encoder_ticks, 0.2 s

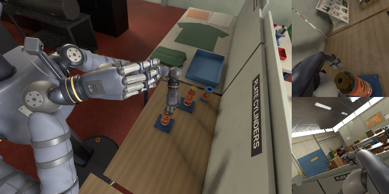R joints 74 6 -44 126 16 -81 111, 453 114 699, 32 93 -18, 89 -23 38, 96, tips 15 -12 123, 21 106 124, 4 106 125, -13 107 122, -28 104 102. L joints 35 45 -18 76 83 -88 -66, 547 352 212, 0 0 -100, -32 95 0, 71, tips 15 -4 125, 24 -90 126, 6 -89 125, -10 -40 66, -21 -39 60. Torso joints 835. Base. Camera 569 -141 918, -20 58 -79, 94 35 2
2888,2115,1549,3479,2233,1131,3308,96,15,-12,123,21,106,124,4,106,125,-13,107,122,-28,104,102,2451,2559,1840,2909,2988,1048,1298,71,15,-4,125,24,-90,126,6,-89,125,-10,-40,66,-21,-39,60,835,0,0,2048

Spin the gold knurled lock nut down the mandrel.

2889,2114,1549,3479,2233,1129,3308,96,15,-12,123,21,106,124,4,106,125,-13,107,122,-28,104,102,2449,2562,1842,2912,2990,1048,1298,71,16,-4,125,24,-90,125,5,-89,126,-10,-40,66,-21,-39,60,835,0,0,2048
